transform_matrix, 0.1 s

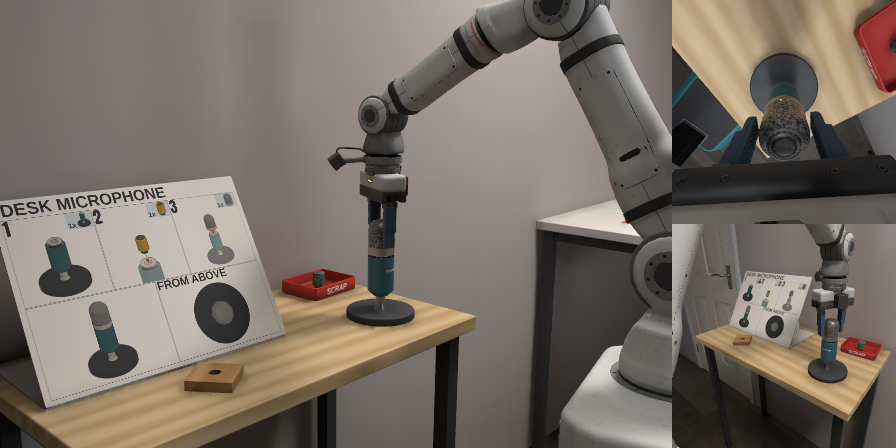R 576 -97 951, 0 0 -100, 78 -63 0, 56. Camera -43 1060 1236, 52 -83 -19, -85 -53 0
matrix: 0.630 0.776 0.000 0.576 0.776 -0.630 -0.003 -0.097 -0.002 0.002 -1.000 0.951; gripper: 0.056

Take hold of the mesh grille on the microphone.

matrix: 0.217 0.976 0.001 0.576 0.976 -0.217 -0.002 -0.097 -0.002 0.002 -1.000 0.951
